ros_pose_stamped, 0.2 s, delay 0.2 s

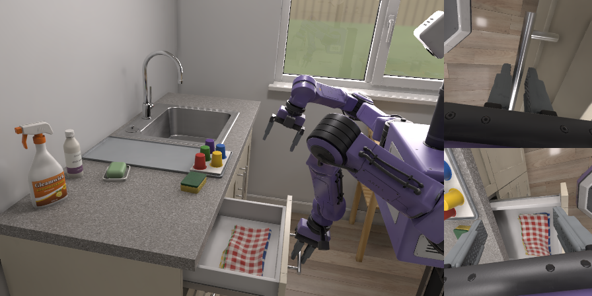R 446 -295 1061, 30 -1 -95, -95 2 -30, 94. L 337 -16 797, 29 0 -96, 96 0 29, 22. Base. Camera 419 902 1555, 18 -90 -41, -98 -21 4
right_pose: {position: {x: 0.4455, y: -0.2953, z: 1.0611}, orientation: {x: -0.691, y: 0.707, z: -0.108, w: 0.104}}
right_gripper: {position: 0.0940}
left_pose: {position: {x: 0.3368, y: -0.0164, z: 0.7965}, orientation: {x: 0.699, y: 0.700, z: 0.106, w: 0.104}}
left_gripper: {position: 0.0221}
base: {forward: 0.0000, left: 0.0000, turn_left: 0.000}

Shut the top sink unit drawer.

right_pose: {position: {x: 0.4454, y: -0.2951, z: 1.0613}, orientation: {x: -0.691, y: 0.707, z: -0.108, w: 0.104}}
left_pose: {position: {x: 0.3389, y: -0.0162, z: 0.7927}, orientation: {x: 0.699, y: 0.700, z: 0.106, w: 0.105}}
base: {forward: 0.0001, left: 0.0000, turn_left: 0.000}
